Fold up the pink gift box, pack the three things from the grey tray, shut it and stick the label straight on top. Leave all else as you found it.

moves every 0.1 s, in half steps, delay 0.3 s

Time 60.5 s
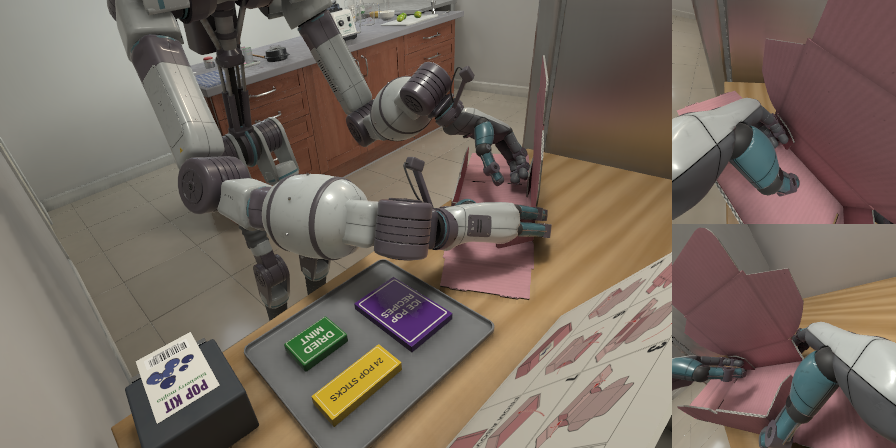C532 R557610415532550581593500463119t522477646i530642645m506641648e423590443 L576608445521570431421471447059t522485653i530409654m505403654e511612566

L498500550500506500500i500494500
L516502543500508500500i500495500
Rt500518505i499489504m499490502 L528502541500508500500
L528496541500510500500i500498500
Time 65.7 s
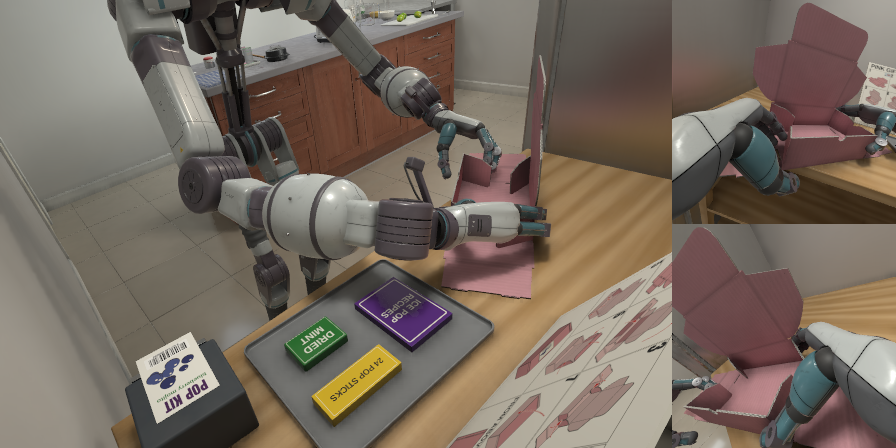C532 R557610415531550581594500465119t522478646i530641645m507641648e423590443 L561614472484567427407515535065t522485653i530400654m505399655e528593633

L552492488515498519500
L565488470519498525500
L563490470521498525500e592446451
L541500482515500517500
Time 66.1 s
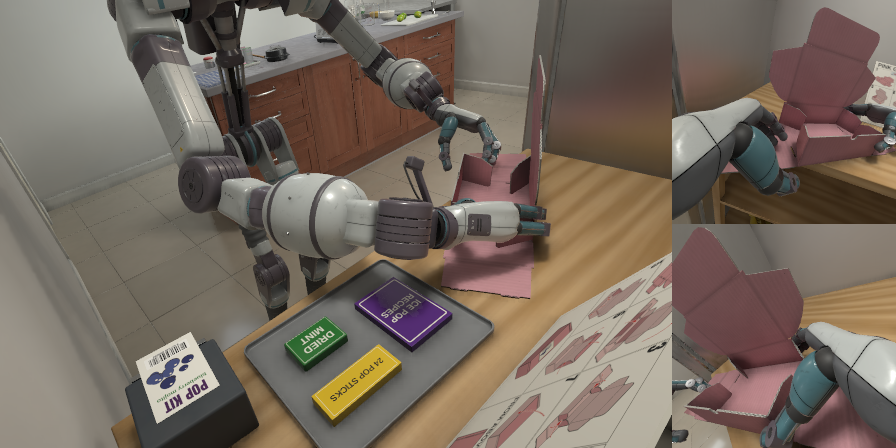C532 R557610415531550581594500465119t522478646i530641645m507642648e423590443 L565613479481568429407511535065t522485653i530400655m505399655e530587641

L518510493
L500520500
L498518500
hold
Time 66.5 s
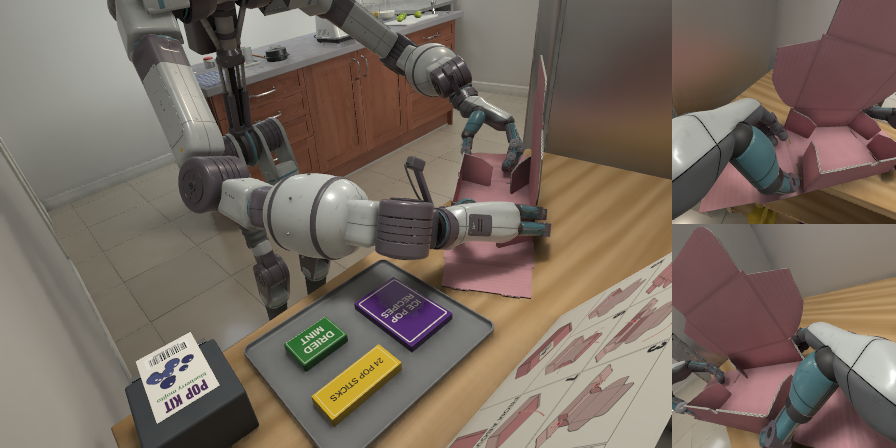C532 R558610415530550581594500465119t522478646i530641645m507641648e423590443 L574613474471572437407492535065t522485653i530400655m505399655e547578632

hold
hold
hold
Lm498499501
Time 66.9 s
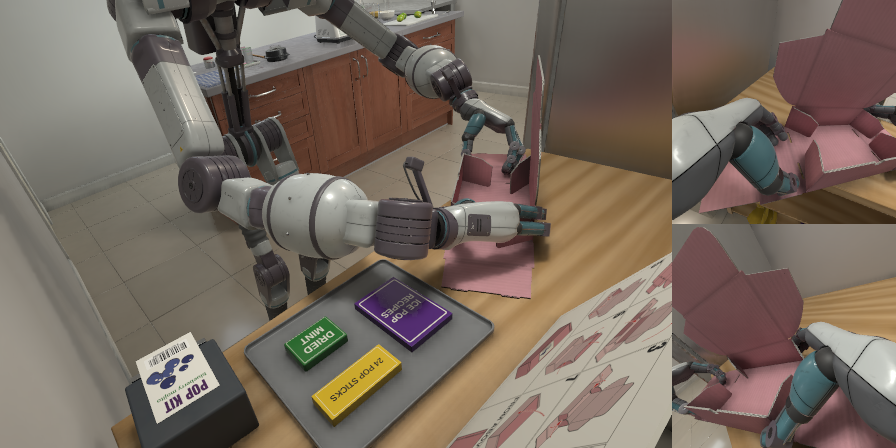C532 R557610415531550581593500465119t521478646i530641645m507642648e423590443 L574614474472572437406494535064t522485653i530400655m507400654e546578632

R502504500
Lm497499502
R502506502t501516505i498491504m499492502
Rt501511504i499494503m499494501
Rt502507503i499496502m499496501
R502506504t499503501i500498501m500499500
Rt500501500i500499500m500499500 Lm497498502
Rt497500500i500499500m500500499
Rt499500500m500500499
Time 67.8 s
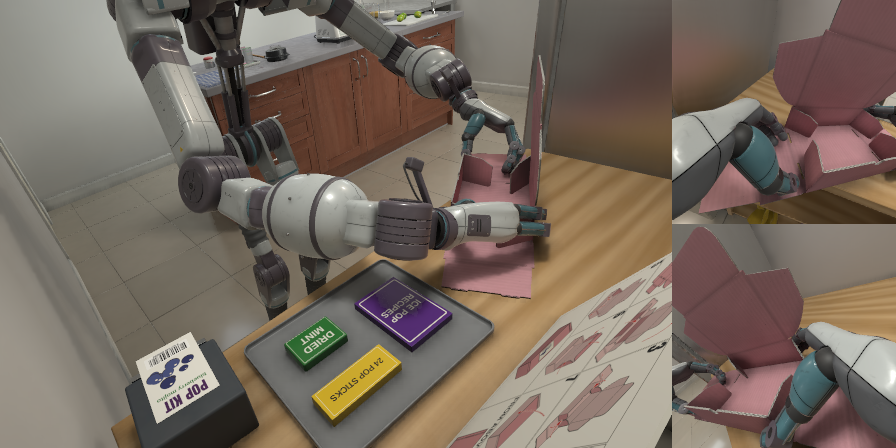C532 R557611415531550581594500465119t521477646i530643645m507642647e423590443 L574614474472572436406495535064t522485653i530400655m506400654e546578632

Rt502499500i500499500m500501499
Rt504498499i500500499m500502499 L498516500m497497501
Rt501499499i500500499m500502499
Rt501500499m500501499
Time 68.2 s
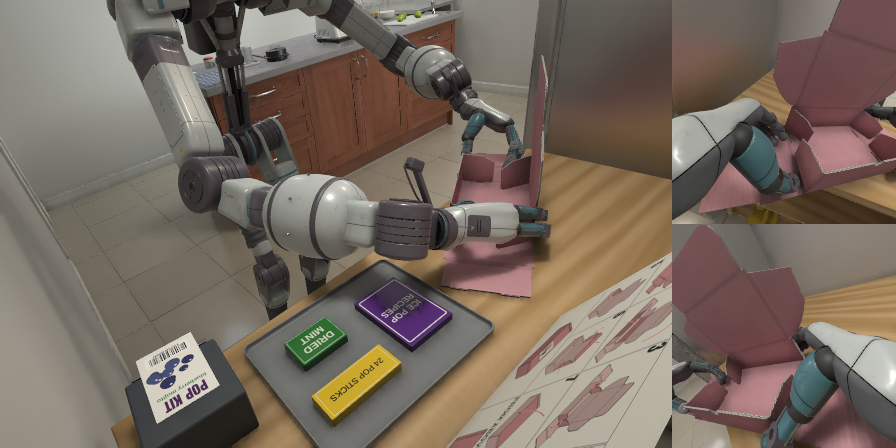C532 R557611416530550581593501464119t519475645i530645643m507644646e423590443 L574614474472572436406495535064t522485653i530400655m506401655e546578632

Rt499501499
Rt497501500i499499500
R504502500t500501500 Lm497497501
Rt500502500i499498500
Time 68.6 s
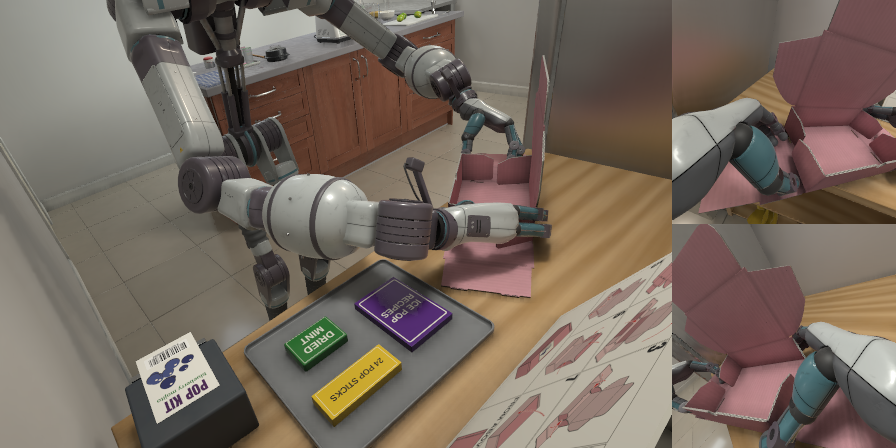C532 R557611416530550581594501465119t521473644i530646641m507646645e423590443 L574614474472572436406495535064t522485653i530400655m506400654e546578632

Ri500498501
Rt501503501
hold
Rt501501501
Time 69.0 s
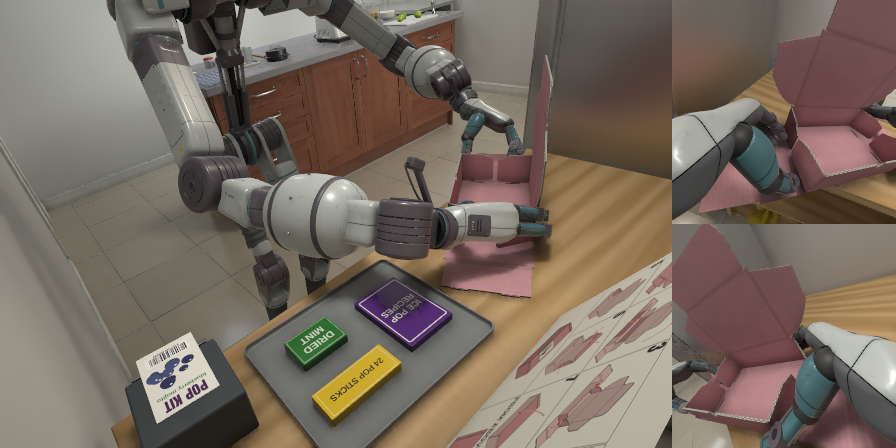C532 R557611416530550581594501465119t521473642i530646641m507646644e423590443 L574614474472572436406495535065t522485653i530400655m506400654e546578632

Rt501501501
hold
Ri500499500m500501499
Rt501503502i500499501m499500500
Rt501501500i500502498m499503497
Rt501500500i500504498 Lm497496502
Rt502499499i500505497
Ri500504498m500501500
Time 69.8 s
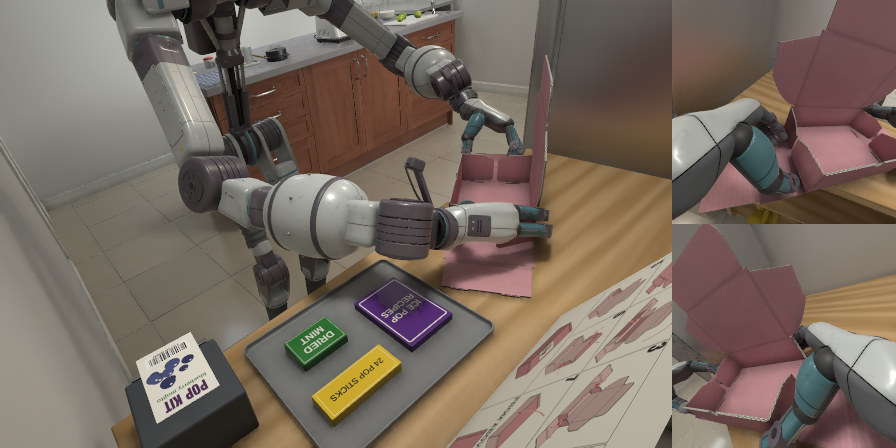C532 R557611416530550581594501465119t521473643i530647641m507647644e423590443 L574614474472572436406495535064t522485653i530400655m506400654e546578632

Rt501497498i500504497m500501499
Ri500503498
hold
Rt504498499
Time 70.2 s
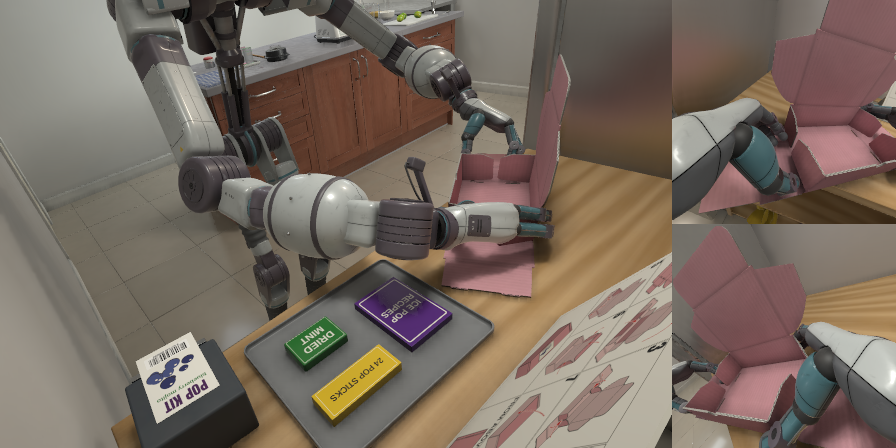C532 R557611416530550581594501465119t521472642i530653637m506649642e424590443 L574614474472572436406495535065t522485653i530400655m506400654e546578632

Lm498496501
Rt505499499i501499501
Rt505500499i501498501
Rt503501501m500498502
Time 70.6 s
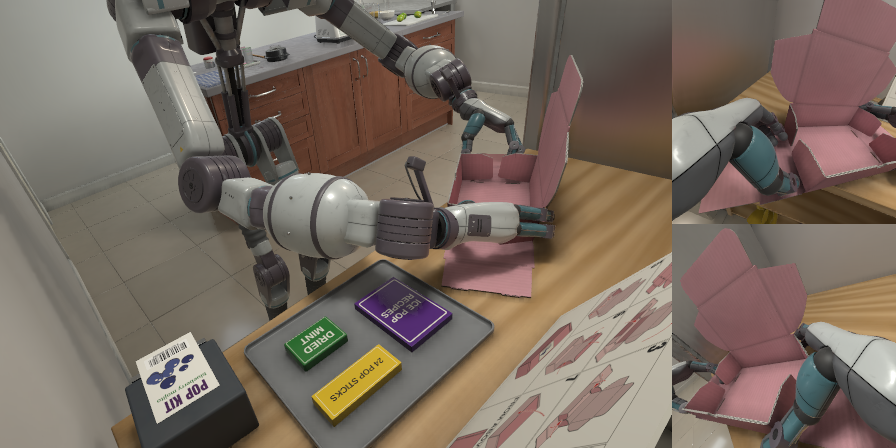C532 R557611416530550581594502465119t519469641i530656635m506650641e424590443 L574614474472572436406495535065t522485653i530400655m506400655e546578632

Rt502500500m500495504
R504502500t500499499i499499501m499500500
Rt500506503i499494503m500498499
Rt501514508i499489506m500496500
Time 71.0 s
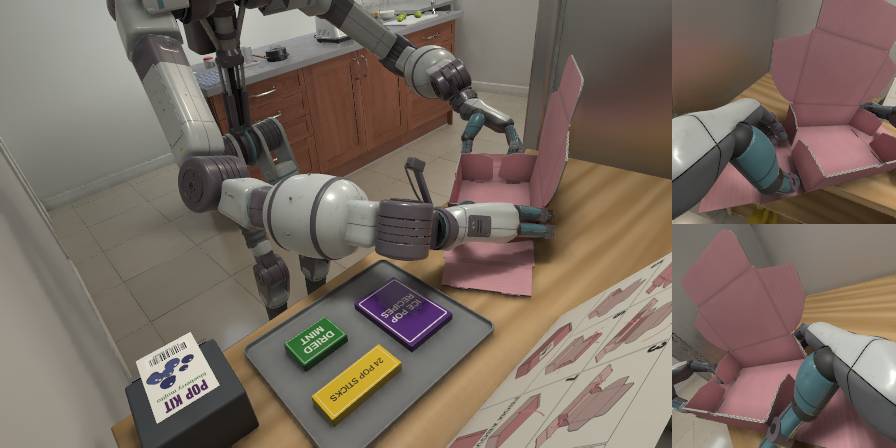C532 R557611416529550581594501465119t521465639i531655636m506650641e424590443 L574614474472572436406495535065t522485653i530400655m506400654e546578632

R502502500t501521510i500486506m500493501
Rt502518509i500490505m500494502
R504502500t502514506m500494502
Rm500494502 Lm497496502
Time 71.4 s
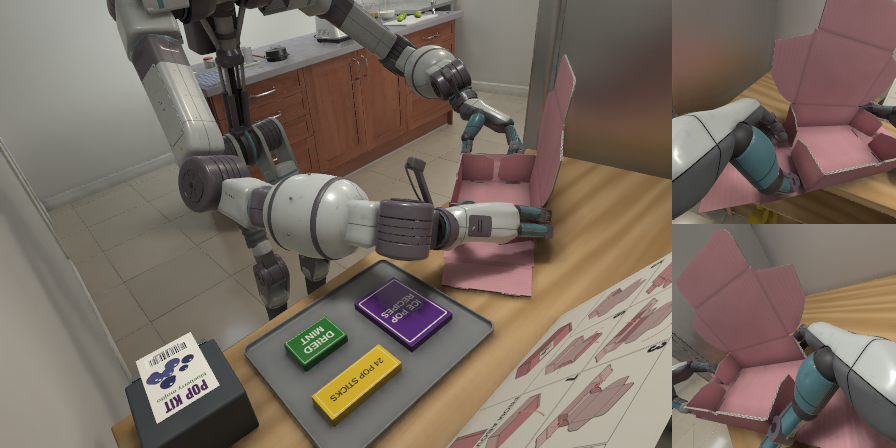C532 R557611415530550581594501465119t520470642i530649639m506647642e424590443 L574614474472572436406495535065t522485653i530400655m506400654e546578632

Ri500494502m500493502
Rt502511504i500493504m500491504
Rt501512504i500492504m500490504
Rt501513504i499491505m500489505
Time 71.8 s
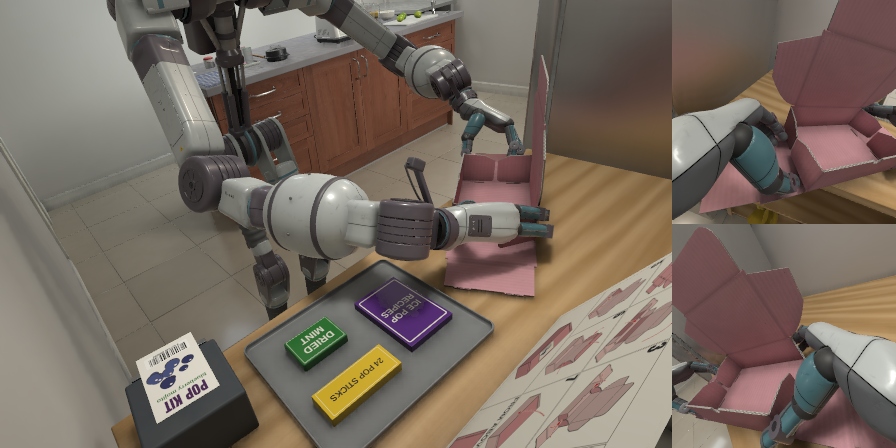C532 R557611415530550581594501465119t521477646i530645641m506646642e424589443 L574614474472572436406495535065t522485653i530400655m506400654e546578632

Rt501513504 L498514500m498496502
Rt501513504i499490505m500488505 L478500513500498502500
Rt501513504 L451482532498498500500
Rt501514504m500487504 L426480551494500494500
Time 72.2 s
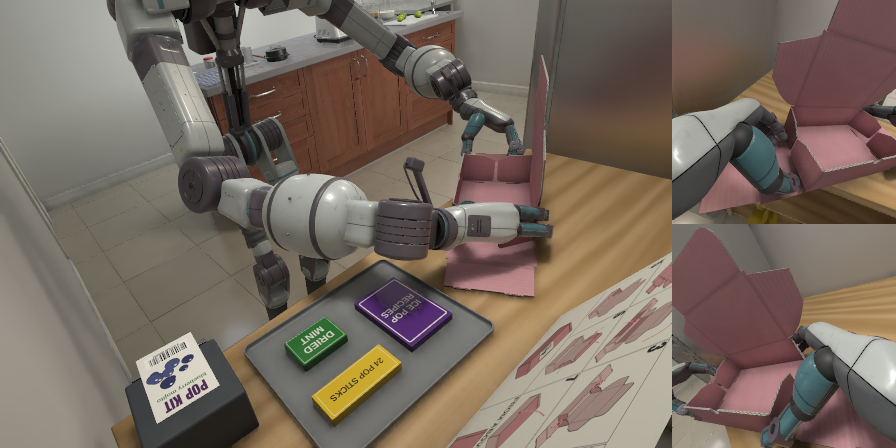C532 R557611415531550581593500464119t521479646i530644642m506645644e423590443 L574614474472572436406495535065t522485653i530400655m506400654e546578632

L412490563490500488500m500502500
L407508571489502486500m502504499e417508585
L405514572489502486500m502504498e403510586
L407514571487502486500e389510584
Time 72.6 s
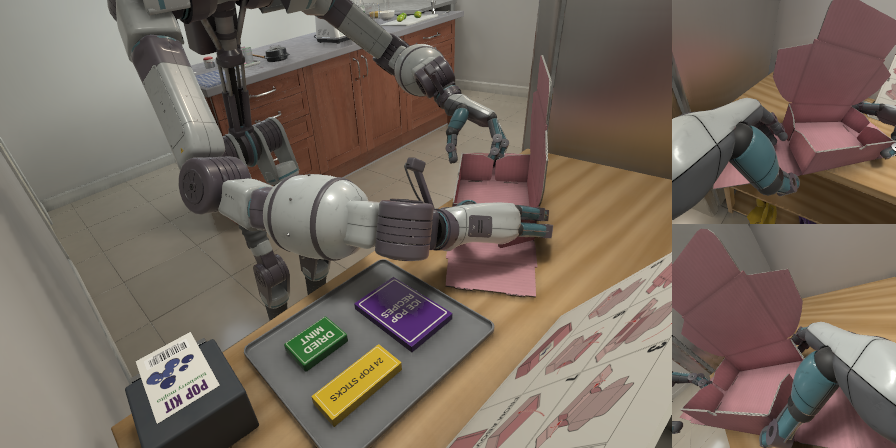C532 R558611415531550581593500464119t522478646i530642644m506642646e423590443 L562611483476571434406500534067t522485653i530400655m504396656e537579643

L406516569487502486500e371514581
R498504500t499518506i500492504m500489504 L430512553492502488500e400508560
L465506525
hold
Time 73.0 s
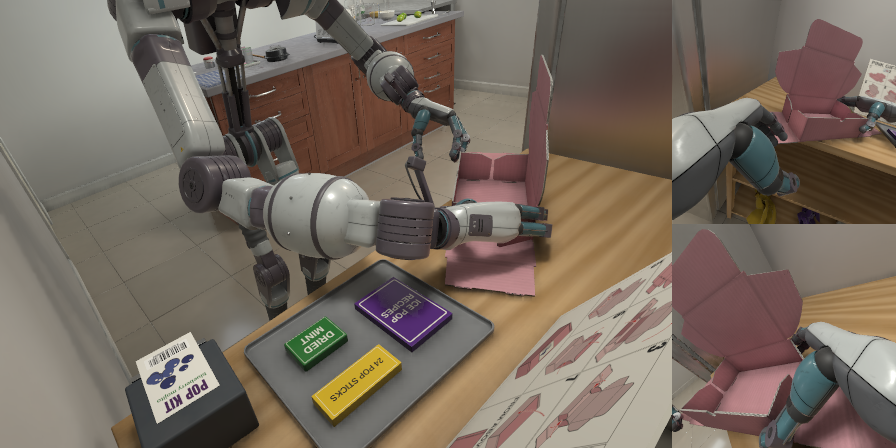C532 R558611415530550581594501465119t523477645i530641644m506642647e424590443 L547613495482568429407511534065t522485653i530400655m506400654e522581656

hold
L502504500
hold
Rt499520505m499489502
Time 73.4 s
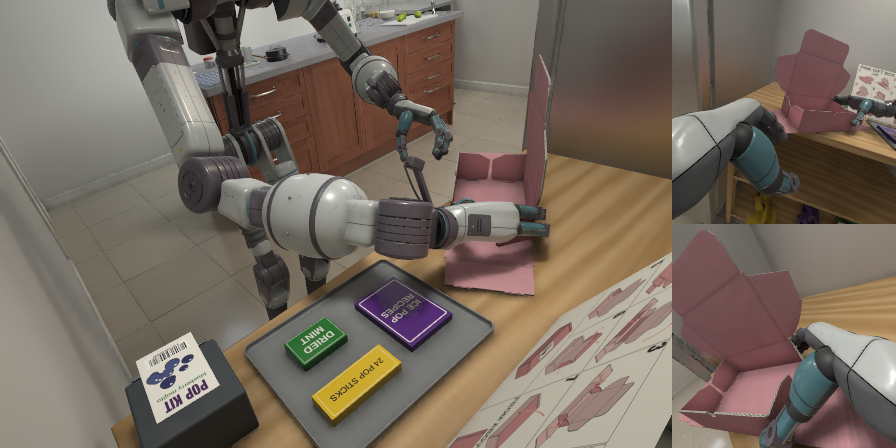C532 R557610415530550581594501465119t522477646i530641645m506641648e423590443 L540613500485567427407516534065t522485653i530400655m506400654e509582663

L498502502
L498502502
hold
hold
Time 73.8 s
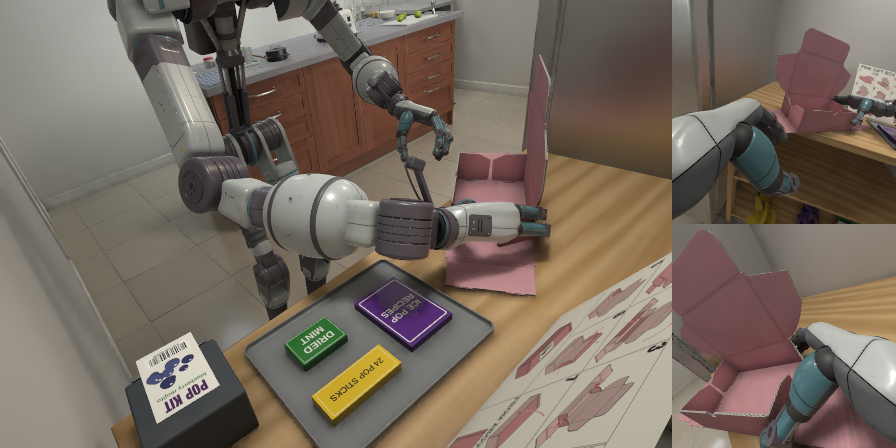C532 R557611415530550581594501465119t522477646i530642645m506642648e423590443 L540613500484567427407516534065t522485653i530400655m506400654e510582663

hold
Ri500493503 Le484510499
Le460524493
Le440536490
Le433540486
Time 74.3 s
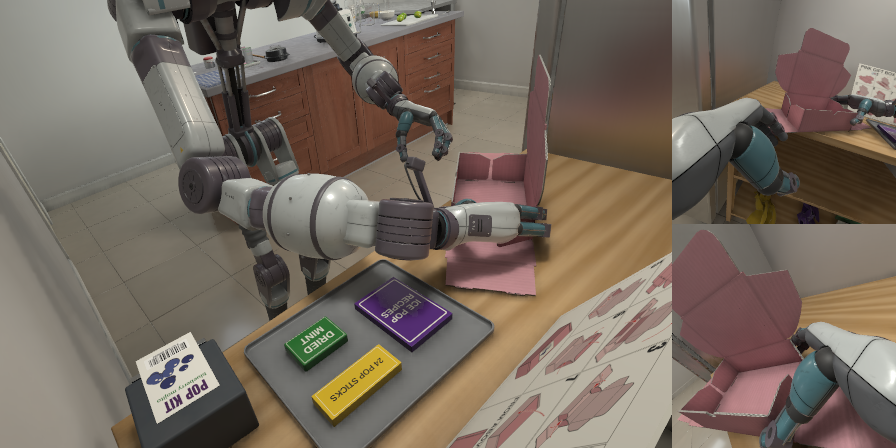C532 R557611415530550581594501465119t522477646i531642645m506641648e423590443 L540614501484567427407516534065t522485653i530400655m506400654e509582663

Le433542482
L500500498e433540480
Le431540477
Ri499494502m499488503 Le431538473
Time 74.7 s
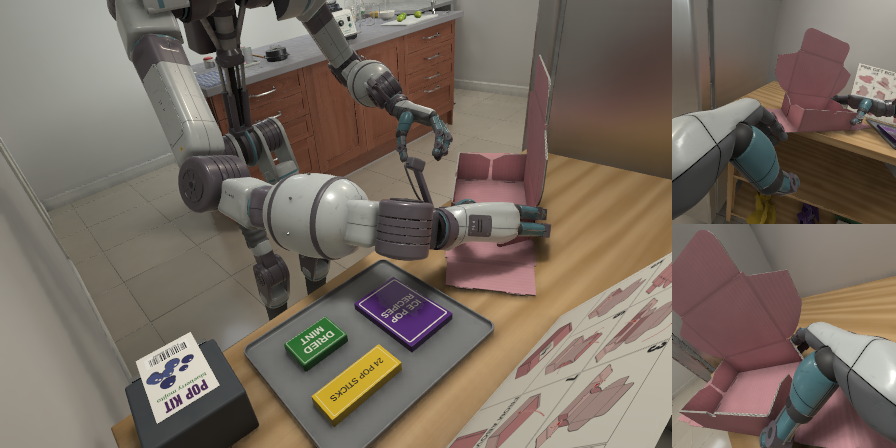C532 R557611415530550581594501465119t522477646i531642645m506642647e423590443 L540614501484567428407515534065t522485653i530400655m506400654e500588662

Le429538471
Le431536467
Le431534463
Le430534459
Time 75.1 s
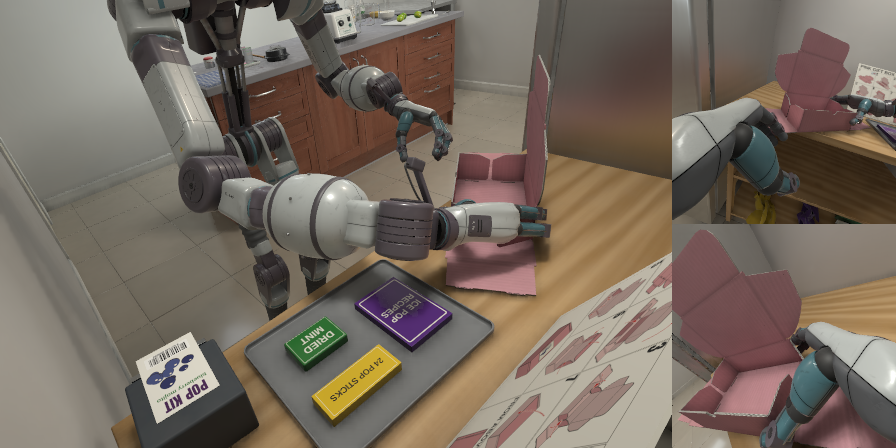C532 R557611415530550581594501465119t522478646i531642645m507642648e423590443 L540614501484567428407515534065t522485653i530400655m506400654e486595657

L500500498e428534455
Le428532451
L502498498e430530447
Le430528443
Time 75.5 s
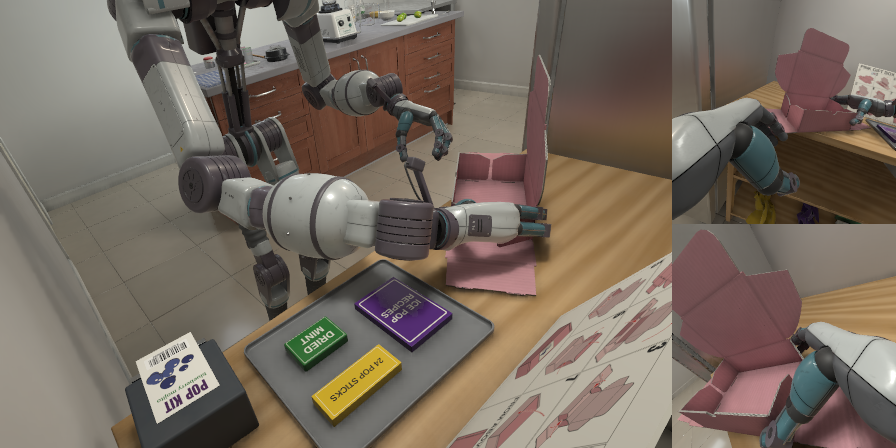C532 R557611415530550581594501465119t522478646i531642645m507642647e423590443 L540614501484567428407515534065t522485653i530400655m506400654e469604648

Le428526437
Le427524433
Rt500520506i499495502 Le436520434
hold
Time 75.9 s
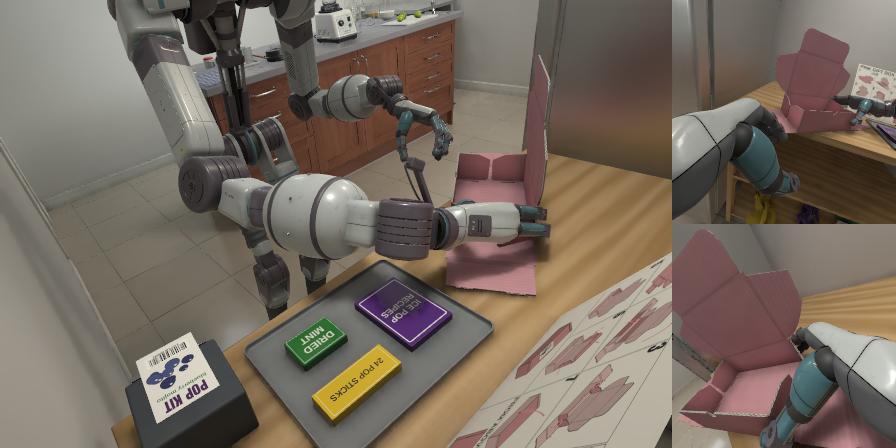C532 R557611415530550581594500465119t522478646i531642645m507642648e423590443 L540614501484567427407515534065t522485653i530400655m506400654e459608639

hold
hold
L508506508506514498500t500501500i500498499m500498500
L515510515514528493500
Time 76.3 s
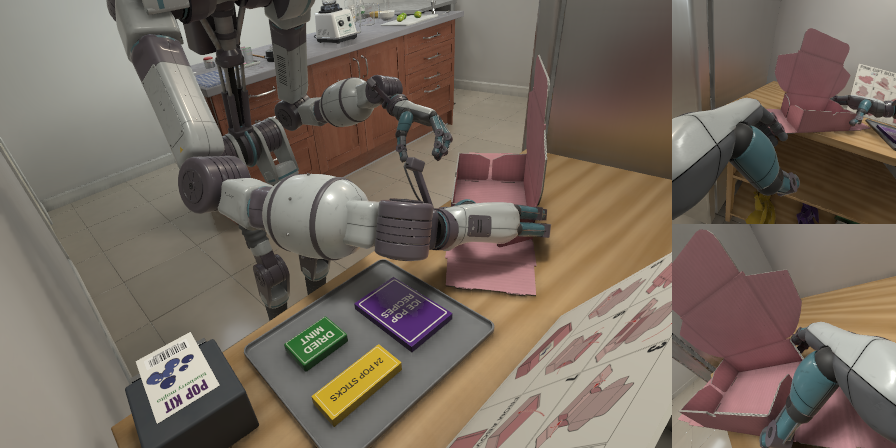C532 R557611415530550581594500465119t522478646i531643644m507642648e423590443 L540614501484567428407515534065t522485653i530400655m506400654e447612628

L523514521516536491500t500503500i500497500m500497500e631474577
L523516521514536491500t500502500m500499500e629466573
L521518521510538490500t500504500i500497500m500497500e625456571
L519520521506538488500t500501500i500499500m500499500e621446570
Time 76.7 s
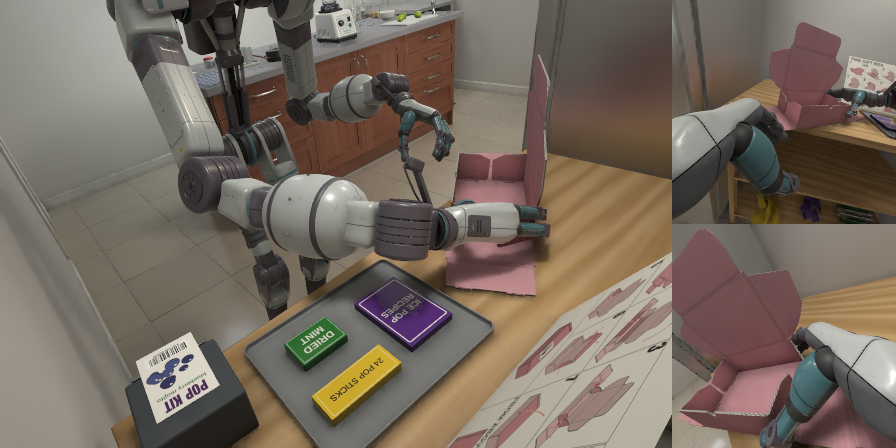C532 R557611415530550581594500465119t522478646i531643644m507642648e423590443 L541615503478572434413516546067t522485653i530399654m506398654e457611634

L521520519501538486500t500504500i500497500m500496500
L521524519497536486500t500501500i500499500m500499500
L521526519491534484500t500504500i500496500m500496500e580446543
L521528517485532483500t500502500i500498500m500498500e555460528
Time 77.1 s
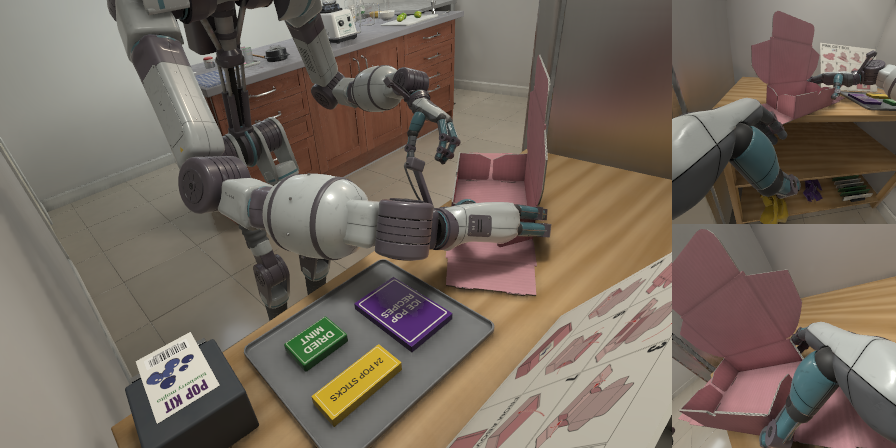C532 R557611415530550581594500465119t522478646i531643644m507642648e423590443 L545619507468577445429519568072t521488653i530396655m506396654e481603648

L521530515481528481500t500504500i500496500m500496500e528480511
L521530515479526479500t500502500i500499500m500498500e502504494
L518532513477522477500t500504500i500496500m500497500
L516530509475518475500t500502500i499498500
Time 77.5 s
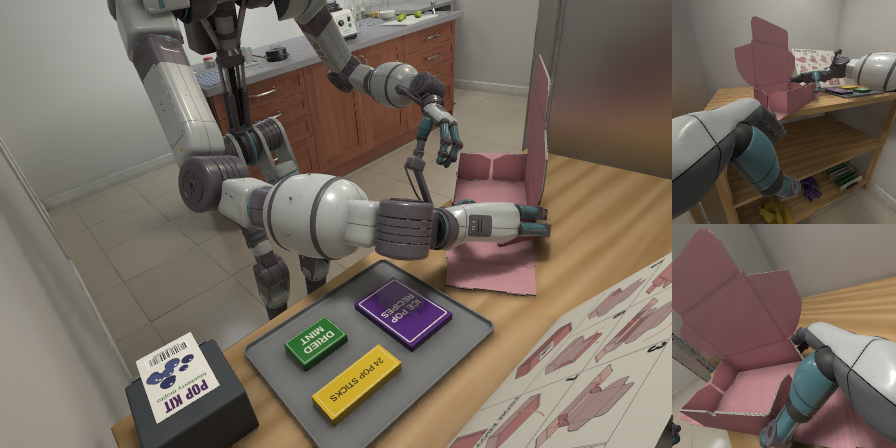C532 R557611415530550581594500465119t522478646i531643644m507642648e423590443 L549624511465578448450532581078t521491653i530393655m506393654e498592657

Rt499520506i499495502m499486503 L514530507473514473500t500504500i499496500m500497500
L514532507473510471500t500502500i500498500
L514532505473506471500t500503500i500497500m500497500
L512532504473502471500
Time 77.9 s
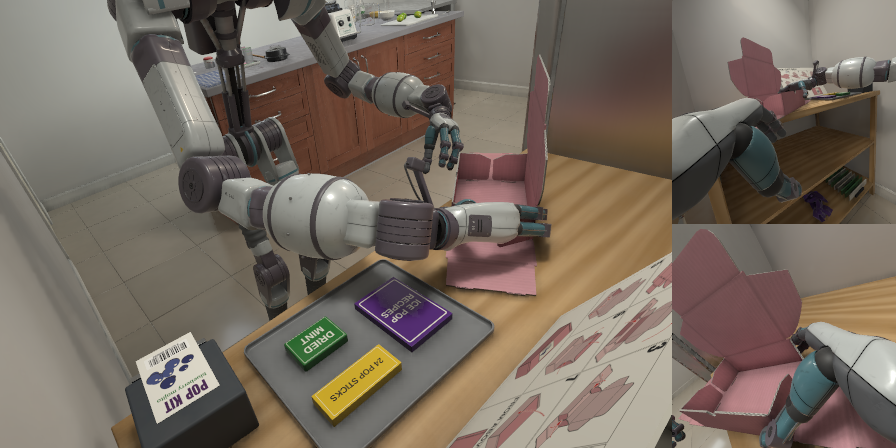C532 R557611415530550581594500465119t522478646i531643644m507642648e423590443 L553630513470574440469552580085t521494653i530390655m506390654e495596654

L512530504473498471500t500503500i500497500m500497500
L512530504475494471500
L510528502475490471500t500503500i500498500m500497500
L508528500477486471500i500498500
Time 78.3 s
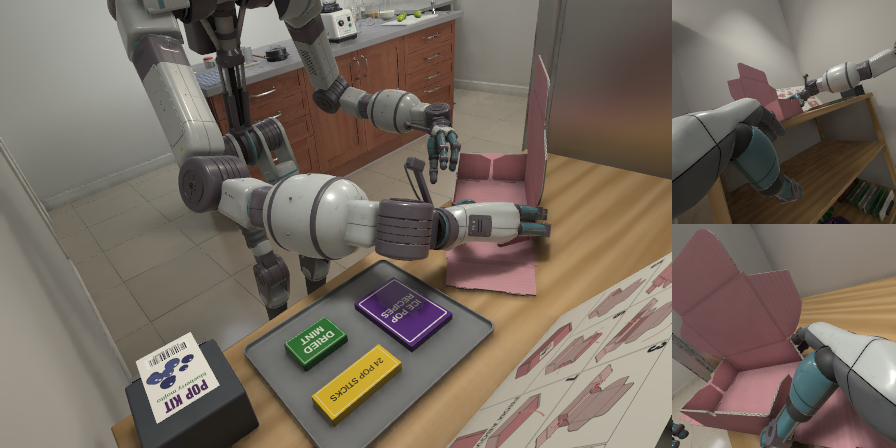C532 R557611415530550581594500465119t521478646i531643644m507642648e423590443 L556636514483566427484572568090t521497653i530387655m506387654e482605643

L508526500477484471500t500502500i500498500m500497500e454518460
L508526502479482471500t500502500i500498500e471508483
L506526502481480473500t500502500i500498500m500498500e478504493
L506526502483478473500t500502500i500498500m500498500e465510471
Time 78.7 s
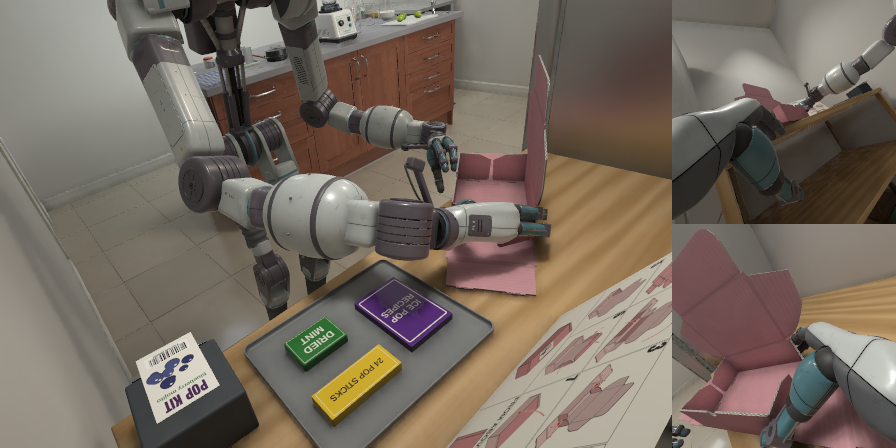C532 R557611415530550581594500465119t521478646i531643644m507642648e423590443 L559641514504551414497586551097t521501653i530384655m506383654e467614628

L510522498483476473500t500502500i500498500m500498500e456516446
L518520491483476475500e459520427
Rt501520505 L541518476487480480500e497522426
L565510464491486486500e534520433
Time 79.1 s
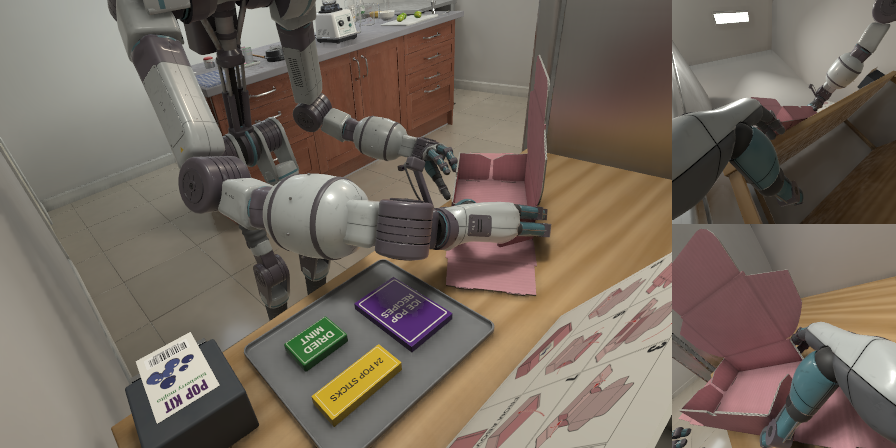C532 R557611415530550581594500465119t521478646i531643644m506642648e423590443 L561645515524539411506591541101t521503653i530381655m505381654e463615626

L553504472
L524502489
hold
hold
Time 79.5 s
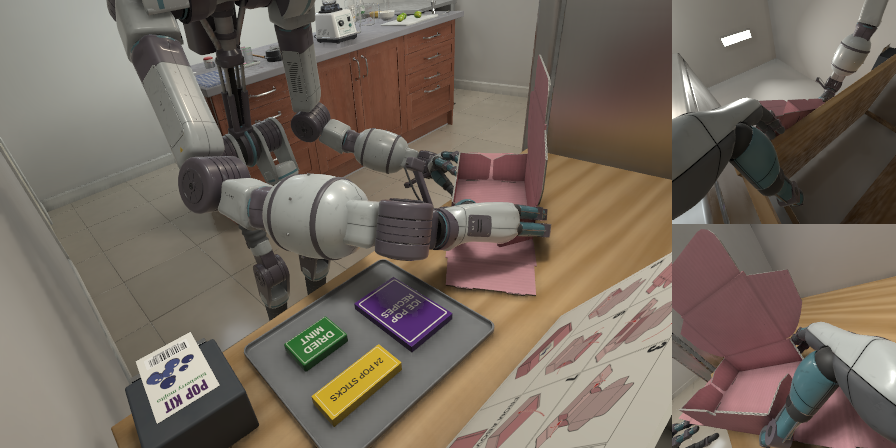C532 R557611415530550581594500465119t523478646i531643644m506643647e423590443 L570647510539527412513593534104t521504653i530380655m505380654e462619611

hold
hold
Rt498519505m499485503
L502500498
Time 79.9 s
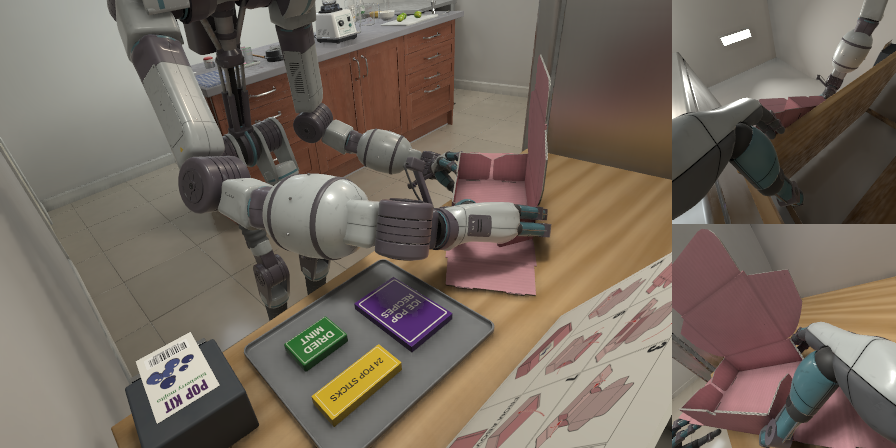C532 R557611415530550581594500465119t523479646i531643644m507643647e423590443 L571647509539528412513593535104t521504653i530380655m505380654e464619610

hold
hold
hold
L500500496500496500500
L498496492500492500500t500499500
